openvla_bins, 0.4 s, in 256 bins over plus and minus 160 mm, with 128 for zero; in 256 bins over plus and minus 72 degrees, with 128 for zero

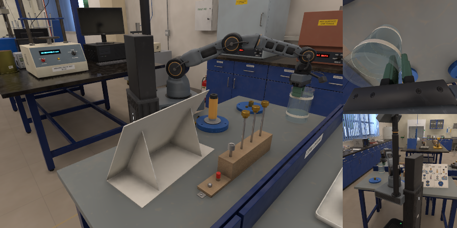R 627 -100 1058, 2 92 39, -82 24 -53, 11. Base. Camera 1334, -3 -92 -39

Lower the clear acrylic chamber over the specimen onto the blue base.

80 96 111 128 122 126 0 128 128 128
